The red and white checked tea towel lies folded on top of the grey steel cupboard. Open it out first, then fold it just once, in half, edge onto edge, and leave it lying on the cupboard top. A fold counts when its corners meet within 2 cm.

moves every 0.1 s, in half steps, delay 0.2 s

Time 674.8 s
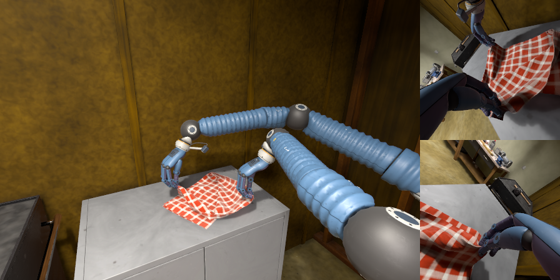C520 R463621448500600500421500438000t514532644i523544643m506546642r490542638e600560484 L535621430500600500598500519001t514471644i524455643m505455643r490458638e565567309

R512486505500502500500 L507486496
R523472512500504500500 L515476494499504503500
R542450525499508503500 L527458491499508503500
R557434537499510503500 L536444491499510503500e507472496
R568426544498512501500 L541434491499510503500e513454495
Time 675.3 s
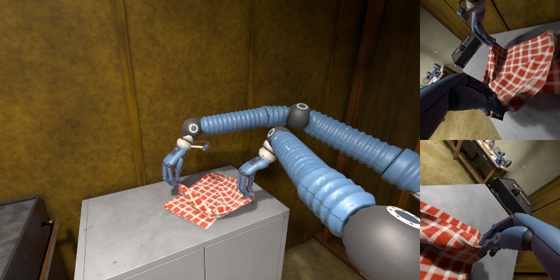C520 R465619450500600500421500439000t514532644i523544643m506546642r490542638e603559486 L536620430500600500598500518001t514471644i524455643m505455643r490458638e565566309

R572426547498514501500 L542434490499510503500e522432494
R575430547498514501500 L543436492499512503500e521440493
R577428546497514504500 L544434493499512503500e519454496
R579432547497516504500 L546436492501512502500e525442495
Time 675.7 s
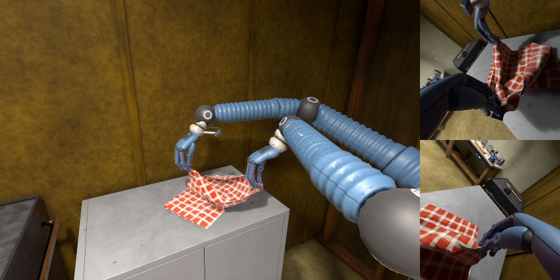C520 R478606459498600499416498446000t514532644i523544643m506546642r490542638e618553495 L544608428497600499599503511001t514471644i524455643m505455643r490458638e567555305

R582434548499516503500 L547434494501512502500e531434494
R584434547499516503500 L548432496500514504500e527446499
R585440549499516503500 L549438498500514504500e528450500
R585444549499516503500 L547438499500514504500e537438500
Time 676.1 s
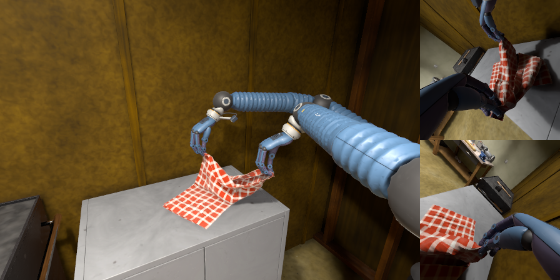C520 R496590470495600498410494457000t514532644i523544643m506546642r490542638e641553507 L554593427495600500600505500001t514471644i524455643m505455643r490458638e574539302

R588444547497518504500 L547438499499512503500e533450502
R591446547498518505500 L547438499502512503500e531456501
R591448547498518505500 L547442499502514503500e540446498
R591450547498518505500 L548442500500514504500e541446500
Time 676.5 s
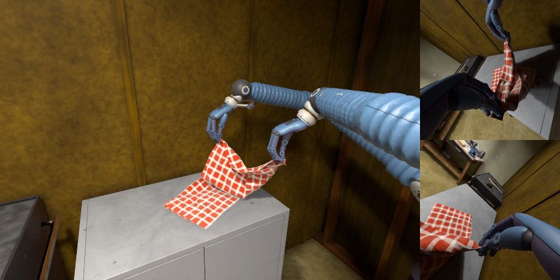C520 R514579481491600497405490470000t514532644i523544643m506546642r490541638e658561515 L564581428492600501599508491001t514471644i524455643m505455643r490458638e581526299

R593454546498518505500 L549442502500514504500e543450503
R589456544500518504500 L548446503500514504500e548448503
R583462541500516504500 L545452502502512503500e537462504
R565470530500512504500 L534462499502510503500
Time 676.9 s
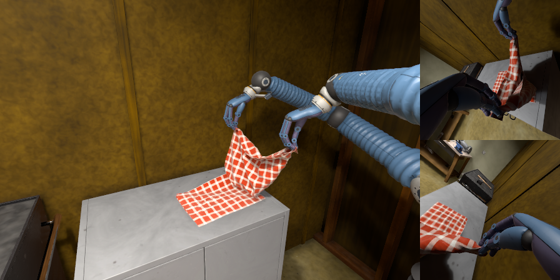C520 R530571490486599497403486481000t514532644i523544643m506546642r490541638e669572519 L572570428489599502598511482001t514471644i524455643m505455643r490458638e589516298

R543482519501508502500 L522474499501506502500
R520488507500504500500
hold
L503496498
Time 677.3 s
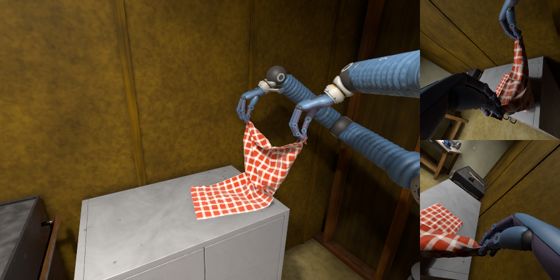C520 R544565498482598498402482490000t514532644i523544643m506546642r490541638e675585522 L579563429486599503596514475001t514471644i524455643m505455643r490458638e594510296

hold
hold
hold
hold
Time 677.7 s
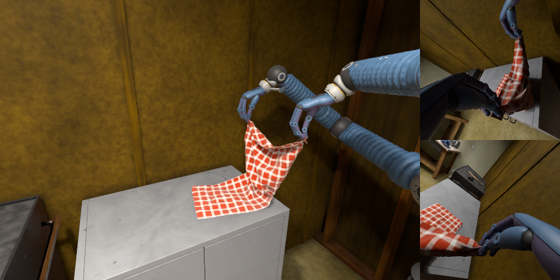C520 R544565498483598498402483491000t514532644i523544643m506546642r490541638e675585522 L580563429487599503596514475001t514471644i524455643m505455643r490458638e594510296

hold
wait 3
R500494491
R493492483502498499500
R489490476502494499500e498474497
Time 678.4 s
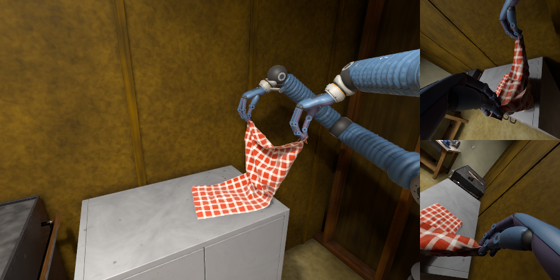C520 R544565498483598498402483491000t514532644i523544643m506546642r490541638e675584522 L580563429487599503596514475001t514471644i524455643m505455643r490458638e594510296

R487490473502492499500e504466495
R489488472502492499500e503460494
R490488474502494499500e507454492
R491488475502494499500e510448490
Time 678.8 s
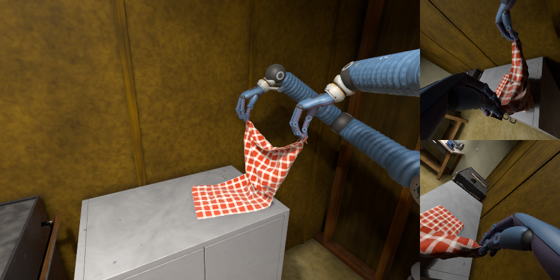C520 R541564494484599499402484487000t514532644i523544643m506546642r490541638e675579521 L580563429487599503596514475001t514471644i524455643m505455643r490458638e594510296

R495488480502494499500e515442487
R500488488e522440485
R505486497e530440483
R511486508500502500500e533442481
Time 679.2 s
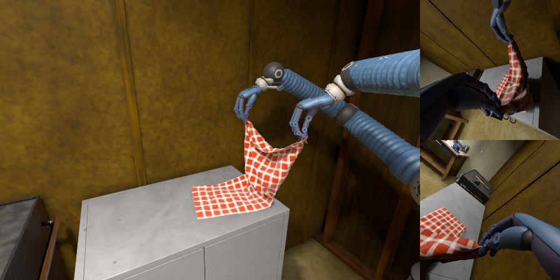C520 R539562489485599499403485482000t514532644i523544643m506546642r490541638e679563518 L580563429487599503596514475001t514471644i524455643m505455643r490458638e594510296

R516486516500504500500e538448481
R518486524498506501500e538454481
R523486528498506501500e539460483
R525488532499506503500e539466483
